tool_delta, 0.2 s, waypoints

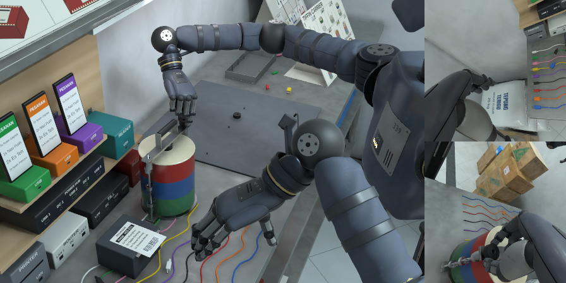R -64 745 1205, -6 99 -12, 52 -7 -85, 11, tips 15 28 124, 16 64 126, 7 44 67, -9 40 59, -21 40 53. L 49 598 597, 0 100 0, 100 0 9, 96, tips 15 12 123, 21 -106 124, 4 -106 125, -13 -107 122, -28 -104 102. Base. Camera 973, 1 56 83, 100 -2 0

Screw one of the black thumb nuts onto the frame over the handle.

R501498500500500500489t501516495i502484495m500500497r500501498l500501498 L500500500 B500500500
